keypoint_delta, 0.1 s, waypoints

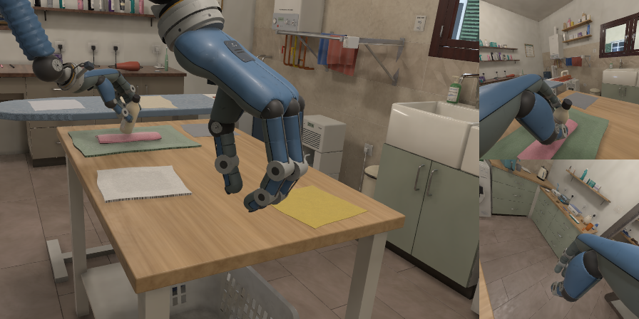R 32 225 575, 0 100 0, 88 0 -47, 29, tips 27 47 198, 37 102 200, 7 102 200, -22 102 194. L -356 327 1446, 56 79 25, -9 36 -93, 37, tips 27 -42 198, 37 -105 200, 7 -104 200, -22 -99 194. Camera 448, 2 31 95, 100 -7 0

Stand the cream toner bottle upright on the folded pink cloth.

R500500500496500502504500497t499500501i500500500m500500499r500500500 L480505512534471518515487495t501484496i500509498m500507498r500500500
